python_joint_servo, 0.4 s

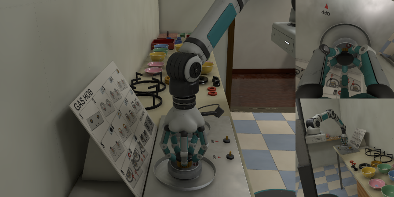R joints -48 68 60 0 52 -6, 519 511 65, 0 0 -100, 58 81 0, 42, tips 0 -27 146, 27 -9 146, 18 24 146, -18 24 146, -27 -8 146. Torso joints 840. Base. Camera 505 1265 521, 13 -93 -35, -99 -13 -4
arm.servo_j([-0.839, 1.193, 1.047, -0.001, 0.902, -0.109])
arm.gripper.move(0.042)
arm.move_thumb(0.000, -0.027, 0.146)
arm.move_index(0.027, -0.009, 0.146)
arm.move_middle(0.018, 0.024, 0.146)
arm.move_ring(-0.018, 0.024, 0.146)
arm.move_little(-0.027, -0.008, 0.146)
torso.move(0.840)
base.move(0.000, 0.000, 0.000)

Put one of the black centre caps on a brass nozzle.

arm.servo_j([-0.839, 1.199, 1.042, -0.001, 0.901, -0.108])
arm.gripper.move(0.030)
arm.move_thumb(0.000, -0.029, 0.146)
arm.move_index(0.028, -0.009, 0.146)
arm.move_middle(0.018, 0.025, 0.146)
arm.move_ring(-0.018, 0.025, 0.146)
arm.move_little(-0.028, -0.008, 0.146)
